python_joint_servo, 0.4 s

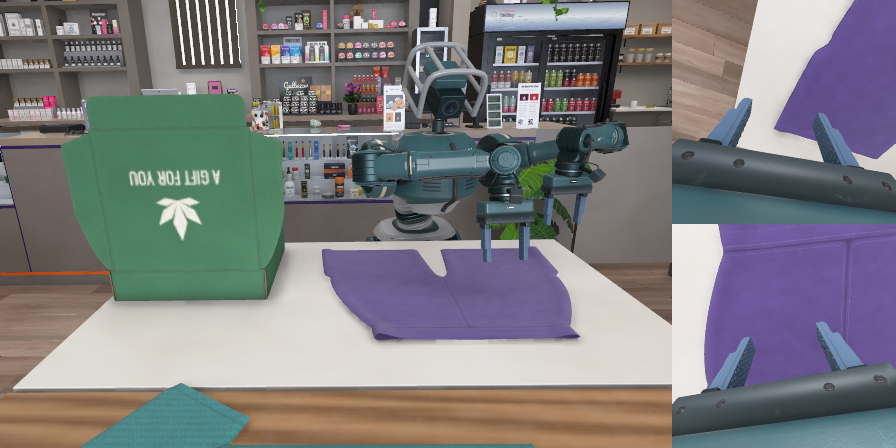R joints 102 23 -91 84 -92 90 -112, 545 -89 109, 23 -4 -97, -12 -99 1, 74. L joints 114 48 -98 114 108 -93 57, 398 184 124, 0 1 -100, -14 -99 -1, 74. Torso joints 248. Base. Camera 1324 -671 472, -92 24 -30, 25 97 -2
right.servo_j([1.778, 0.406, -1.591, 1.467, -1.607, 1.571, -1.962])
right.gripper.move(0.074)
left.servo_j([1.986, 0.837, -1.706, 1.982, 1.889, -1.626, 0.994])
left.gripper.move(0.074)
torso.move(0.248)
base.move(0.000, 0.000, 0.000)

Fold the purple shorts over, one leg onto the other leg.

right.servo_j([1.753, 0.284, -1.634, 1.260, -1.740, 1.472, -1.969])
right.gripper.move(0.062)
left.servo_j([1.949, 0.850, -1.708, 2.112, 1.864, -1.582, 1.029])
left.gripper.move(0.063)
